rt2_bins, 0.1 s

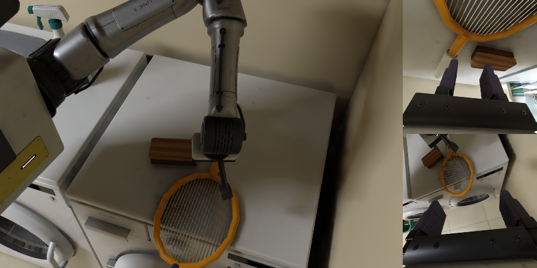R 529 -18 252, -13 76 -63, 99 4 -16, 94. L 368 309 106, -29 30 -91, -84 -54 9, 40. Base. Camera 624 -182 846, -32 56 -77, 87 49 0

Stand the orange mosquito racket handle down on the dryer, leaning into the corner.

0 128 128 128 128 128 128 0 128 128 126 132 126 113 146 128 128 128
